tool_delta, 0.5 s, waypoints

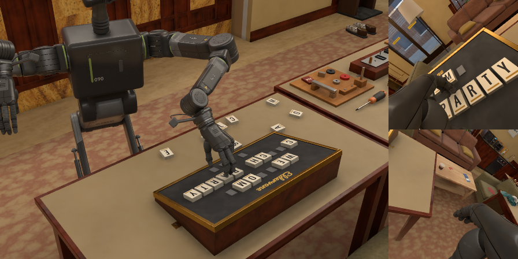R -570 780 1231, 0 100 1, 22 1 -97, 96, tips 15 -12 123, 21 106 124, 4 106 125, -13 107 122, -28 104 102. L 79 900 1138, 13 98 -14, -62 20 76, 67, tips 15 -5 124, 23 -88 126, 6 -88 125, -10 -41 62, -22 -40 56. Base. Camera 996, 0 55 83, 100 0 0

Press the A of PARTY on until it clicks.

R499498499 L500520525492502501499t500499500i501500500m501500500r500500503l500500504 B500500500
